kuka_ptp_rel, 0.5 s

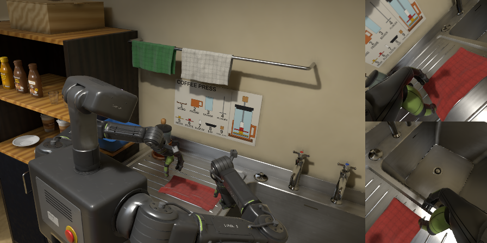R joints 68 35 -70 101 -124 88 -39, 537 -99 67, 18 61 -77, 33 -77 -54, 25, tips 15 27 124, 23 66 125, 6 66 125, -10 40 66, -21 39 59. L joints 81 43 -84 110 48 -77 70, 525 141 95, 1 0 -100, -100 2 0, 56, tips 15 -11 125, 24 -82 125, 6 -82 125, -10 -40 66, -21 -39 59. Torso joints 461. Base. Camera -359 -605 832, 72 57 -40, 64 -77 4

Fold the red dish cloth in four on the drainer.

L: PTP_REL {A1 -0.39, A2 0.05, A3 0.60, A4 -5.21, A5 8.25, A6 12.55, A7 -22.15}
L: GRIP(55.8)
